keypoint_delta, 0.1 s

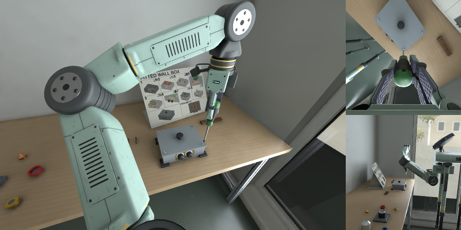R 133 246 345, 0 100 0, 43 0 90, 30. Base. Head -16 37. Camera 490, 0 61 79, 100 0 0

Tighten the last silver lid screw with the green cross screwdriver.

R499503501513500527487500473 B500500500 E500500
